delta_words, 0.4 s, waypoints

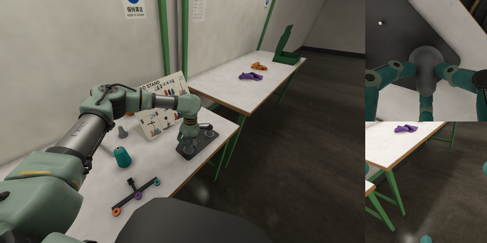R 566 234 216, 27 34 90, 78 47 -42, 142, tips 0 -82 147, 71 41 147, -71 41 147. L 32 527 443, 0 100 0, 47 0 -88, 29, tips 0 22 146, 20 -11 146, -20 -11 146. Base. Head 15 40. Camera 590, 0 65 76, 100 0 0

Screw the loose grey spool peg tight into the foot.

R right 0t500500500 L right 0 close 20t500492498i491505497m508504497 B500500500
